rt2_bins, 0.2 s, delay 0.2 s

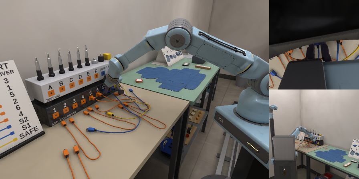R 688 -373 916, 33 -35 -88, -73 -69 0, 15. Base. Camera 733 525 1325, -20 -89 -41, -98 22 1

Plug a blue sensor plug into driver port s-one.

0 129 128 128 128 128 128 255 128 128 128
